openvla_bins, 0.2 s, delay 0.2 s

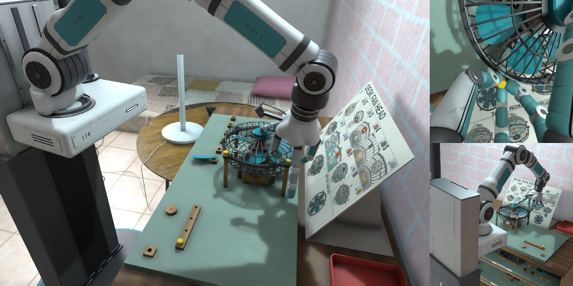R 186 43 752, -5 72 69, 99 -7 15, 8, tips 0 -11 145, 111 -36 131, 7 10 146, -7 10 145, -111 -37 130. Base. Camera 567, 0 -85 -52

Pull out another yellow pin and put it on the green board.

128 127 128 128 126 128 29 128 128 128 128 128 128 128 128 128 128 128 128 128 128 128 128 128 128
